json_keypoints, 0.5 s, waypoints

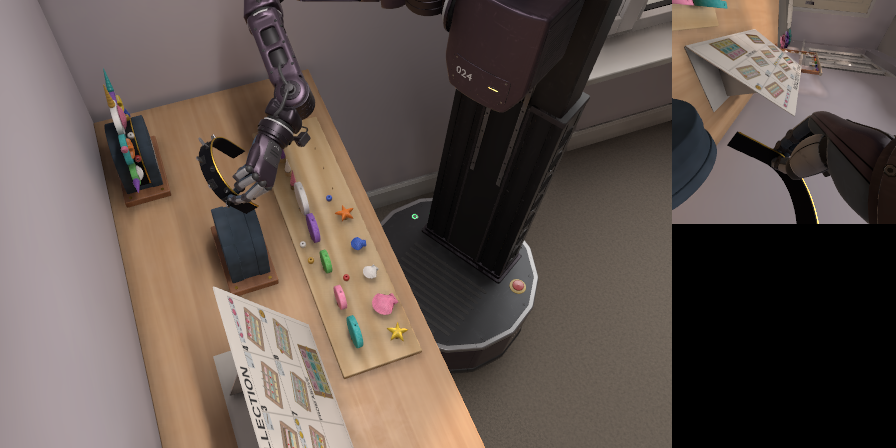R 546 -209 251, 73 -39 -56, 56 81 17, 0, tips 13 33 104, 21 42 105, 7 43 106, -8 36 48, -19 35 43. Base. Camera 947 365 1215, -41 -35 -84, -65 76 0
{"arm": {"points": [458.3, -162.3, 318.1, 540.6, -217.1, 249.4, 551.9, -201.0, 252.8], "thumb": [13.1, 33.4, 104.3], "index": [20.5, 42.5, 105.4], "middle": [6.9, 43.1, 105.8], "ring": [-8.4, 35.6, 47.6], "little": [-18.5, 35.1, 42.6]}, "base": [0.0, 0.0, 0.000]}

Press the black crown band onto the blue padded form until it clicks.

{"arm": {"points": [434.8, -109.9, 237.0, 532.9, -171.9, 204.8, 542.8, -154.9, 208.6], "thumb": [16.1, 56.4, 93.6], "index": [16.8, 30.9, 100.4], "middle": [3.9, 31.1, 98.8], "ring": [-8.4, 36.6, 46.6], "little": [-17.9, 34.4, 43.1]}, "base": [0.0, 0.2, 0.000]}
